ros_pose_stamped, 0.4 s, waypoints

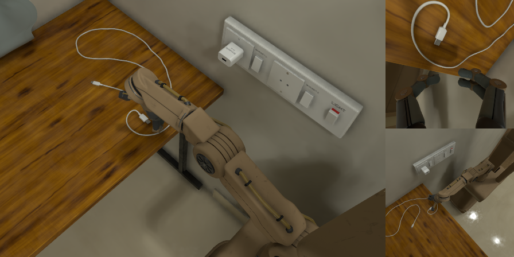R 513 -95 58, 11 -35 -93, 49 -79 36, 28, tips 0 -23 108, 10 20 109, -10 20 109. Camera 87 298 932, 33 -40 -85, -72 -69 4
pose: {position: {x: 0.5134, y: -0.0947, z: 0.0576}, orientation: {x: 0.947, y: 0.261, z: 0.008, w: 0.187}}
gripper: {position: 0.0282}
thumb: {thumb_x: 0.0000, thumb_y: -0.0228, thumb_z: 0.1082}
index: {index_x: 0.0097, index_y: 0.0198, index_z: 0.1091}
middle: {middle_x: -0.0097, middle_y: 0.0198, middle_z: 0.1091}

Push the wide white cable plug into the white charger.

pose: {position: {x: 0.5442, y: -0.0738, z: 0.0453}, orientation: {x: 0.979, y: 0.113, z: 0.144, w: 0.086}}
gripper: {position: 0.0259}
thumb: {thumb_x: 0.0000, thumb_y: -0.0207, thumb_z: 0.1083}
index: {index_x: 0.0097, index_y: 0.0200, index_z: 0.1088}
middle: {middle_x: -0.0097, middle_y: 0.0193, middle_z: 0.1097}
